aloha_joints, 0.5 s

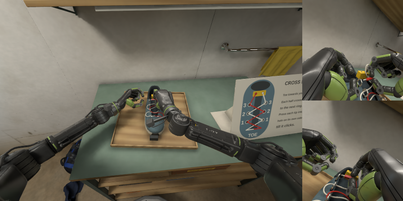R joints 46 30 -70 108 -22 -52 83, 563 -7 125, 65 30 -70, 70 14 70, 0, tips 17 37 107, 19 53 108, 7 46 63, -10 44 55, -22 42 50. L joints 39 38 -58 86 -3 14 112, 564 45 124, 13 -94 -31, -89 2 -46, 2, tips 17 -34 107, 18 -60 108, 6 -43 74, -10 -40 66, -22 -39 60. Torso joints 383. Base. Camera 104 2 574, 71 1 -71, 2 -100 0
[0.689, 0.671, -1.006, 1.501, -0.051, 0.250, 1.951, 0.02, 0.017, -0.034, 0.107, 0.018, -0.060, 0.108, 0.006, -0.043, 0.074, -0.010, -0.040, 0.066, -0.022, -0.039, 0.060, 0.799, 0.527, -1.224, 1.890, -0.385, -0.909, 1.448, 0.00, 0.017, 0.037, 0.107, 0.019, 0.053, 0.108, 0.007, 0.046, 0.063, -0.010, 0.044, 0.055, -0.022, 0.042, 0.050, 0.383, 0.000, 0.000, 0.000]

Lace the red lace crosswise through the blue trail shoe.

[0.659, 0.609, -0.981, 1.420, -0.051, 0.305, 1.911, 0.02, 0.018, -0.034, 0.107, 0.018, -0.060, 0.108, 0.006, -0.044, 0.074, -0.010, -0.040, 0.065, -0.021, -0.039, 0.060, 0.787, 0.518, -1.222, 1.863, -0.406, -0.887, 1.461, 0.00, 0.019, 0.050, 0.099, 0.022, 0.041, 0.101, 0.007, 0.046, 0.063, -0.010, 0.044, 0.055, -0.021, 0.042, 0.051, 0.383, 0.000, 0.000, 0.000]
